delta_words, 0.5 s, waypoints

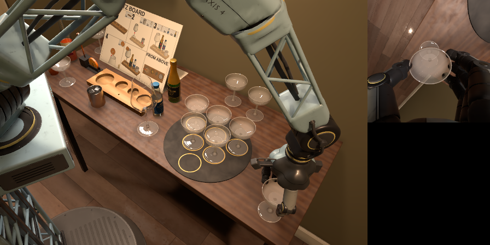R 265 708 403, 0 100 1, 8 -1 100, 81, tips 0 -50 177, 30 44 179, 0 55 179, -30 44 179. Base. Camera 832, 0 72 69, 100 0 0

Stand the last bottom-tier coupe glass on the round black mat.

R left 124 up 26 away 68 ccw 31 close 15t500508499i500496499m500493500r500496500
